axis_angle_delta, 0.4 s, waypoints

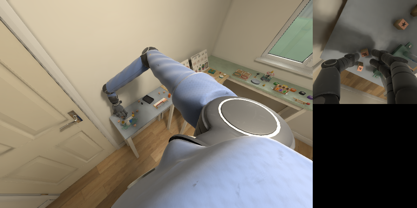R 802 -213 35, -10 3 -99, -84 -54 7, 29, tips 0 -26 177, 15 26 178, -15 25 178. Base. Head -43 49. Camera 116 -60 935, 48 -45 -76, -68 -73 0

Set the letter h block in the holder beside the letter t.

position: 0.0 0.0 -0.5; rotation: -0.65 -0.76 0.04 0.4; gripper: 2.5; thumb: 0.0 0.3 -0.1; index: 0.0 -0.2 0.0; middle: 0.0 -0.3 0.0
head: 0.1 0.0
